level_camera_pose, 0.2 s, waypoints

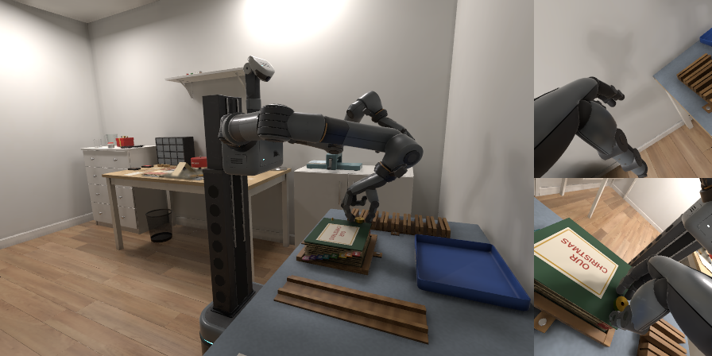R 265 275 770, -1 100 0, -89 -1 45, 30, tips 17 24 123, 26 70 125, 6 70 125, -13 41 66. L 503 116 1097, 0 100 0, -89 0 46, 96, tips 17 13 122, 29 -106 123, 6 -107 125, -18 -107 121. Base. Camera 348, -1 19 98, 100 3 0
R566569443499600500411499545030t500500500i500500500m500500500r500500500 L626529524500600500411500546096t500500500i500500500m500500500r500500500 B500500500

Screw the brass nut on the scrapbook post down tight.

R566569443499600500411499545027t500502500i500497500m500497500
